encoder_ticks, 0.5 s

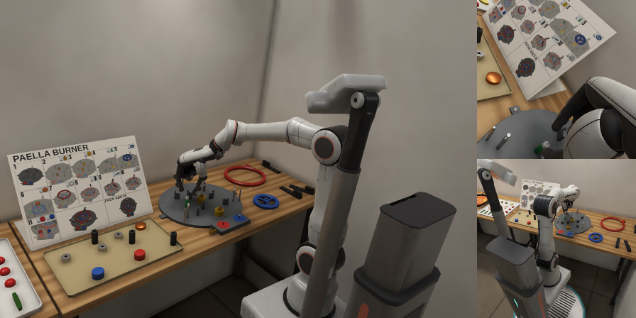R joints -7 0 109 22 49 -67, 593 168 94, 3 5 -100, 75 66 5, 17, tips 21 39 177, 22 94 178, 9 62 105, -14 57 94, -31 56 84. Torso joints 301. Base. Camera -480 796 760, 72 -57 -39, -58 -81 12
1973,2052,3287,2297,2602,1285,17,21,39,177,22,94,178,9,62,105,-14,57,94,-31,56,84,301,0,0,2048

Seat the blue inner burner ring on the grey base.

1974,2048,3270,2277,2626,1297,17,21,39,177,21,94,178,9,62,105,-14,57,93,-30,56,84,301,0,0,2048
